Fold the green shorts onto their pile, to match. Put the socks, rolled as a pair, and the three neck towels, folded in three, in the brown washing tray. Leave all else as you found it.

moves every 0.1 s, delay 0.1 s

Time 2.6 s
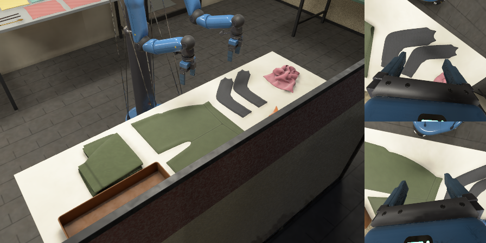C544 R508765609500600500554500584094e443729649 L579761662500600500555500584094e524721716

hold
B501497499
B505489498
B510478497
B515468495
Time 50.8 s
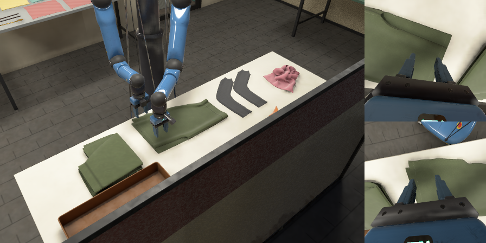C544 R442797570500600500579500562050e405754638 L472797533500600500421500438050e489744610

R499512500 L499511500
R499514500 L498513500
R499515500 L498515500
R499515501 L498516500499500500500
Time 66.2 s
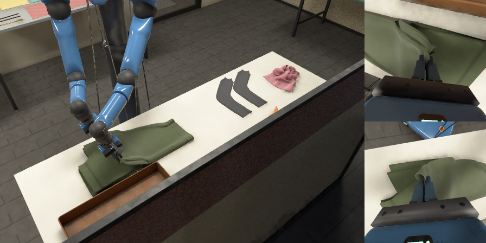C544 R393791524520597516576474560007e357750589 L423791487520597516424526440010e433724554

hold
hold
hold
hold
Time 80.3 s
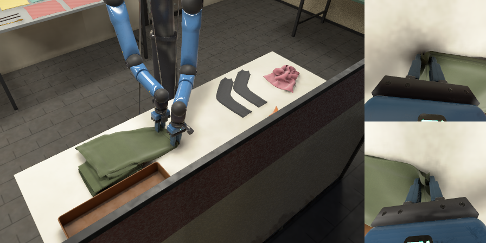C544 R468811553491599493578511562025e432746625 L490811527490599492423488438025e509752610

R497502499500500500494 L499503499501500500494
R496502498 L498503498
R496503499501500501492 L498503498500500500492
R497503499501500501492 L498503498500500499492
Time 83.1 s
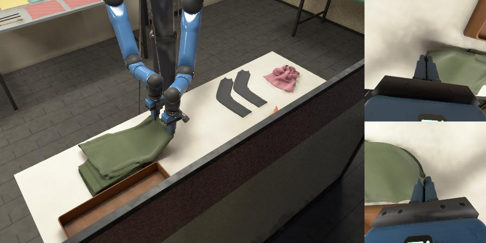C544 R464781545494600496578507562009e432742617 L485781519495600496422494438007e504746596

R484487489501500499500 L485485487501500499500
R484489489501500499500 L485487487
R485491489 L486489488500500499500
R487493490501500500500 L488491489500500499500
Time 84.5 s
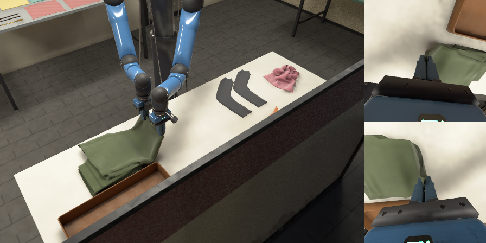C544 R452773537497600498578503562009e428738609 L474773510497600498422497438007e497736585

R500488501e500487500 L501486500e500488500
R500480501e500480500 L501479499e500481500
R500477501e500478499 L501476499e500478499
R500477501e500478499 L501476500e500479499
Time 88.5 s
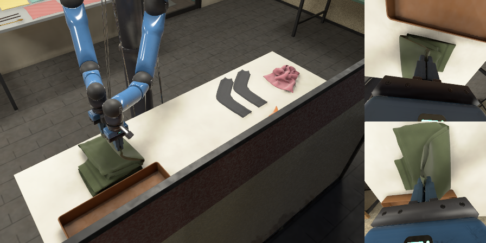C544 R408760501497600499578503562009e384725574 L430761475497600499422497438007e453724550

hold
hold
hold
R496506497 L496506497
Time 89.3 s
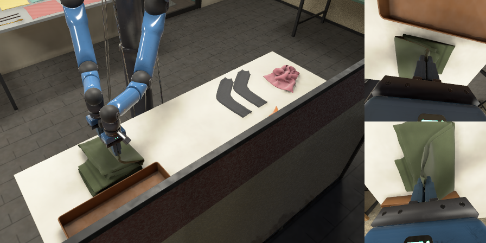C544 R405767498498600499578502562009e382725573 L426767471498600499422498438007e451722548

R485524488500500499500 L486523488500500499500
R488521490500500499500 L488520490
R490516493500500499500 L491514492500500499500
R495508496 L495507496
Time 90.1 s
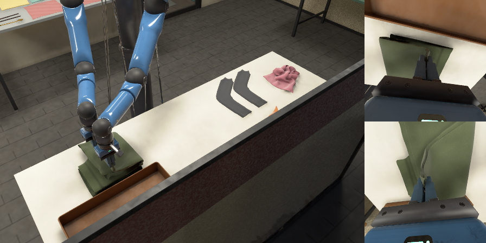C544 R398778492500600500578500563009e379723570 L420778466500600500422500438007e446713541

R500500501
R501500501 L501500500 B501499500
R502500502 L502500502 B502498500
R503499503 L504499503 B504497500
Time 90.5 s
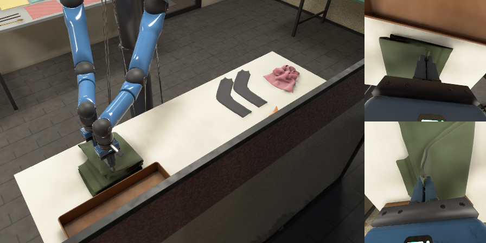C544 R399778492500600500578500563009e379723570 L420778466500600500422500438007e446714541

R504499505 L505500504 B505496500
R505500505 L505500504 B506495500
R506500505 L506500505 B506495500
R507500507 L508499506 B507494500
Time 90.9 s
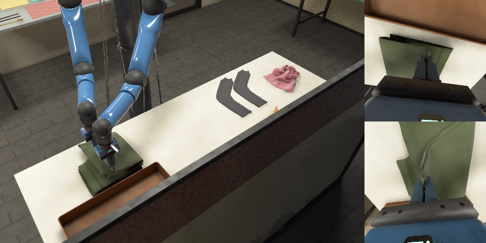C544 R398778492500600499578500562009e377724570 L419778466500600500422500438007e446716541

R509500508 L509499506 B508493500
R509499508 L509500507 B509493500
R509499508 L509500508 B510492500
R510500509 L511500509 B511491500
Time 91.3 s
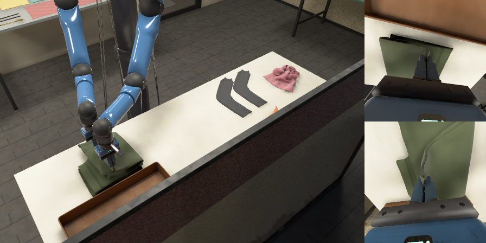C544 R399778493500600499578500562009e375725569 L420778466500600500422500438007e445720542

R511500509 L511500509 B511491500
R511500510 L511500509 B511491500
R513500510 L513499510 B512490500
R513499510 L513499510 B513490500
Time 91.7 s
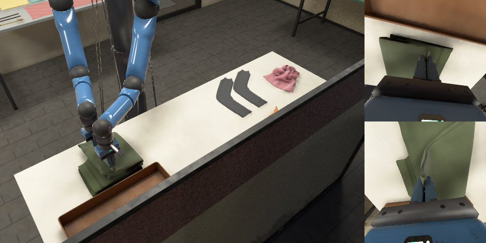C544 R399778492500600499578500563009e372727568 L420778466500600500422500438007e443725542

R512500511 L513500510 B513490500
R512500511 L513500510 B512489500
R512500510 L513500510 B512489500
R513499511 L512499511 B513489500
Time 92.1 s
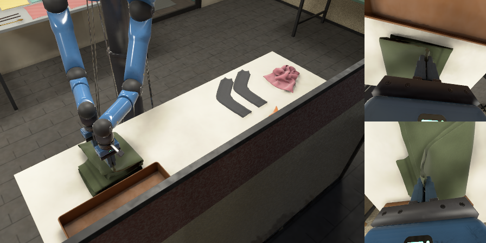C544 R399778492500600500578500562009e368728566 L420778466500600500422500438007e440729543

R513499511 L512499510 B513490500
R513500511 L513500510 B513490500
R512500510 L513500509 B512490500
R511500509 L512500509 B512490500
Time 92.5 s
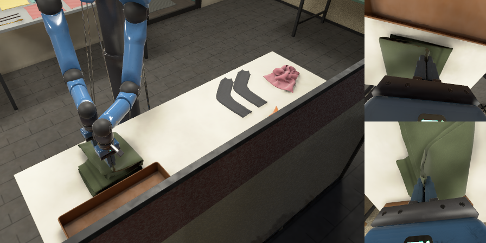C544 R399778492500600499578500562009e365729564 L420778466500600500422500438007e437732543

R511499509 L511500509 B511491500
R510499510 L511500509 B510492500
R510499509 L510499508 B510492500
R510500508 L510499508 B509492500
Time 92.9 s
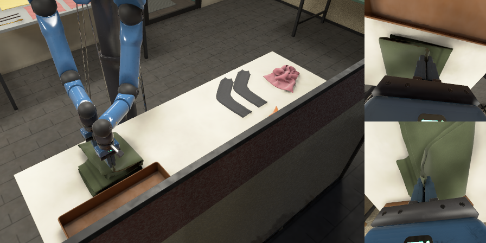C544 R399778492500600500578500562009e361730562 L420778466500600500422500438007e435735543

R508500507 L509500507 B508493501
R507500507 L507500506 B508494500
R507499506 L506499505 B507495500
R505500504 L506500504 B505495500
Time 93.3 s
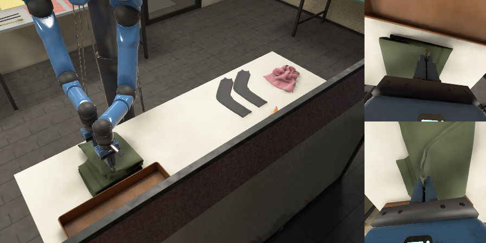C544 R399778492500600500578500563009e359731561 L420778466500600500422500438007e433736543

R504499504 L505500504 B504496500
R504499504 L504499503 B504497500
R503499503 L503499502 B503498500
hold
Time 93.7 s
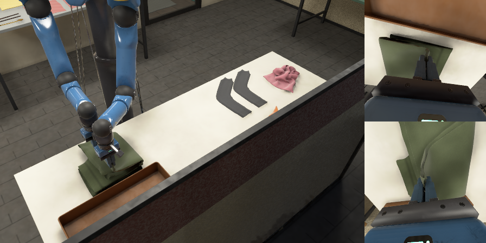C544 R399778492500600500578500563009e357731560 L420778466500600500422500438007e431737543

R500500501
hold
L501499501
hold
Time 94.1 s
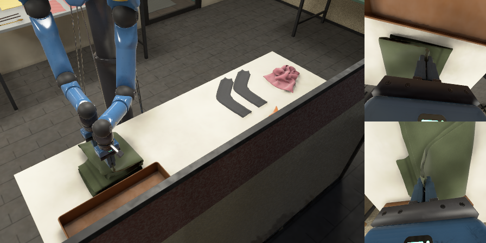C544 R399778492500600500578500563009e357731560 L420778466500600500422500438007e431737543

hold
hold
R497505498502500498500 L497505498502500498500
R495511495504500495500 L495511495504500495500
R493516493506500493500 L493515493505500493500
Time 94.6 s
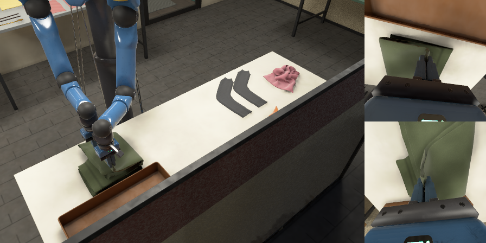C544 R398779492501600501578499563009e357731559 L419779466501600502422502438007e431737542

R491518493507500492500 L491518492506500492500
R491519493507500490500 L492519491507500490500
R492519493508500489500 L492519492508500489500
R493518494509500489500 L493518494508500490500
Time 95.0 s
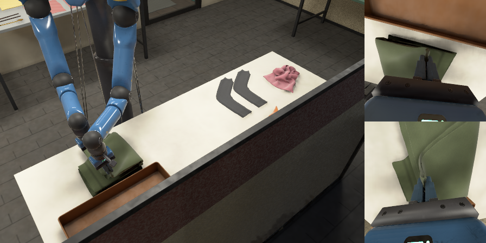C544 R395787489513599510577483562008e353729555 L416787462513598511423517439007e426732534

R494517495509500490500 L495516495508500490500
R496515496508500490500 L496514496507500490500
R497512497507500491500 L497512496506500491500
R497510498506500493500 L498510497505500492500
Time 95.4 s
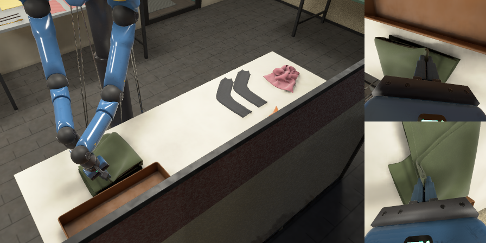C544 R393795486529593523573463558008e350725547 L414795460528593523428537442007e419722521

R498507499505500494500 L499506500504500494500
R499504500 L500502502503500497500
L501500502
hold
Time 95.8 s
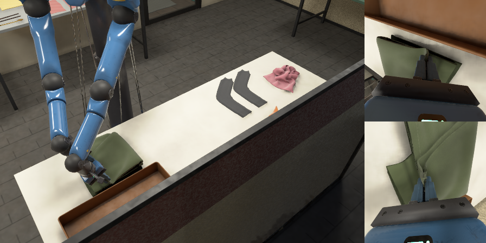C544 R391798485537588529569453555008e349720541 L413798459536588529431547444007e413706508

R501500502
hold
hold
hold
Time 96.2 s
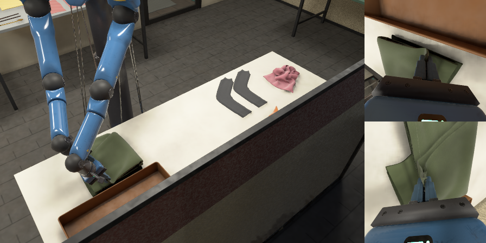C544 R392798486536588529569453555008e349720541 L413797460536588530431547444007e414706509

L500500500
hold
R500500501500500500506
R499500500499500501500 L499500499499501501500
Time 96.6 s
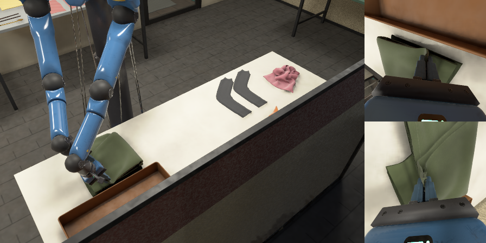C544 R392798486536588529569453555008e349720541 L413798460536588530431547444007e413706508

R498500499498500503514 L498500497497501503504
R498500499497500505503 L498501496496500504500
R498498498495500506503 L497500496495500505518
R496498497494500507500 L496499496494500507500
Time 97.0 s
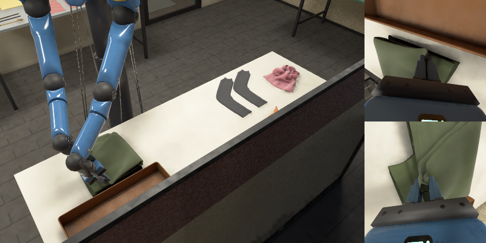C544 R391798485533591527571458556022e349722543 L412798458533591526429542443007e415713513

R495498496493500509526 L496499496493500509523
R494498495491500510500 L495499495492500510500
R494498496491500511525 L493498495491500511516
R494497495491500511500 L493498496491500511500
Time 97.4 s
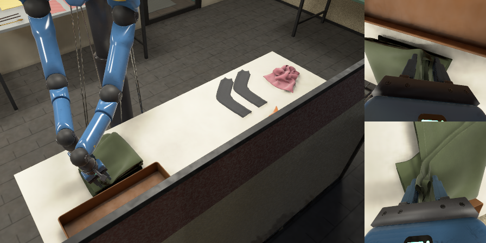C544 R389797484521596516575474560041e350725548 L410797456521596516425526440041e420722521

R494497495492500510512 L494498496492500510512
R494498495492500510500 L495498496492500509500
R495498496493500509508 L494498496493500509508
R495498496494500507500 L495498496494500507500
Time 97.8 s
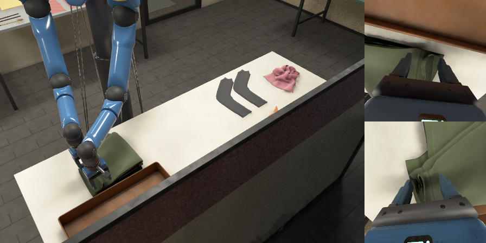C544 R386796481505600504578494562067e352728552 L407796454505600503422506437067e424729529

R496498496495500506500 L496497497495500506500
hold
hold
hold
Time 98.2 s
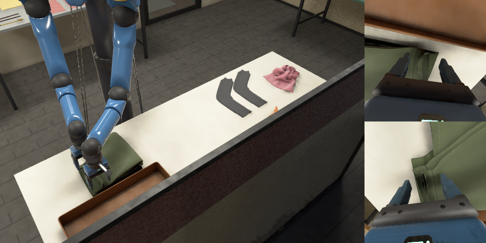C544 R385795480496600497578505562075e353729554 L406796453497600497422495437075e426732533

R495504499 L496504499
R491507497 L491508498
R488509495500500501500 L488508496500500501500
R487508493 L487507493
